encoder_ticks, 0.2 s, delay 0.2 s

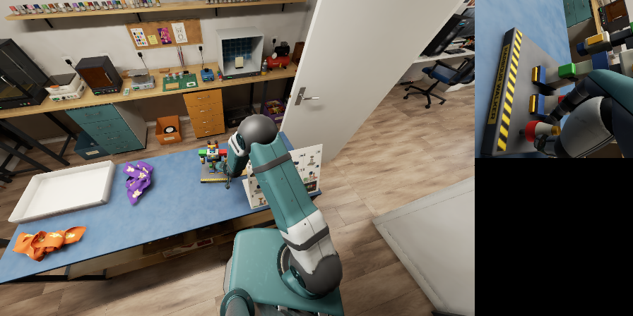R joints -36 51 114 -27 -35, 503 315 878, 34 -18 -92, 45 89 -1, 7, tips 16 30 124, 16 59 126, 7 44 67. Torso joints 743. Base. Head 7 53. Camera 13 183 1686, 59 8 -80, 13 -99 0
1636,2630,3346,1737,1651,7,16,30,124,16,59,126,7,44,67,743,0,0,2048,2132,2656

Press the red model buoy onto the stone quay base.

1636,2643,3353,1703,1637,0,15,35,123,17,54,124,7,44,67,743,0,0,2048,2133,2656
